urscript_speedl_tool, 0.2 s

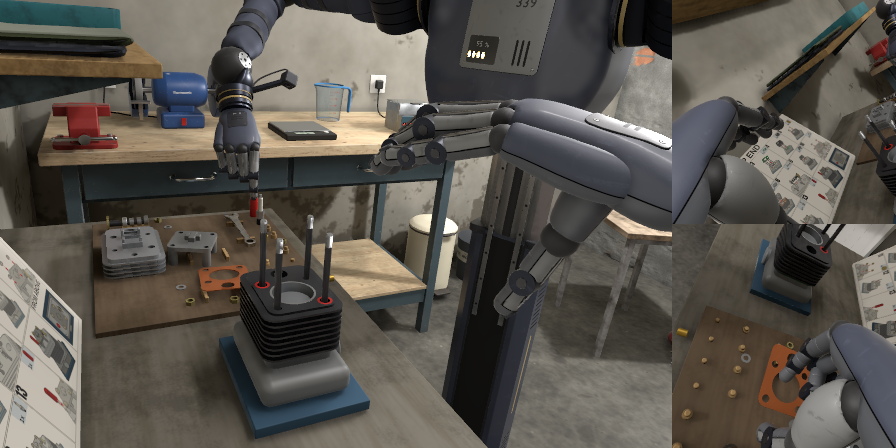R -126 280 868, 13 99 2, 16 0 -99, 25, tips 15 19 124, 15 75 126, 6 44 74, -10 40 66, -21 39 60. L 90 121 320, -51 76 40, 60 65 -47, 96, tips 15 12 123, 21 -106 124, 4 -107 125, -13 -107 121, -28 -103 103. Base. Camera 1286, 3 36 93, 100 -7 0

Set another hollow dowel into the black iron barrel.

speedl(in_tool([0.040, -0.151, 0.105, 0.09, -0.24, -0.59]), a=5) # right
rq_move(200) # right
set_thumb([-0.002, 0.001, 0.004]) # right
set_index([-0.002, -0.013, 0.004]) # right
set_middle([0.000, 0.000, 0.013]) # right
set_ring([0.000, 0.000, 0.000]) # right
set_little([0.000, 0.000, 0.000]) # right
speedl(in_tool([0.000, 0.000, 0.000, 0.00, 0.00, 0.00]), a=5) # left
rq_move(0) # left
set_thumb([0.000, 0.000, 0.000]) # left
set_index([0.000, 0.000, 0.000]) # left
set_middle([0.000, 0.000, 0.000]) # left
set_ring([0.000, 0.000, 0.000]) # left
set_little([0.000, 0.000, 0.000]) # left
set_base([0.000, 0.000, 0.00])
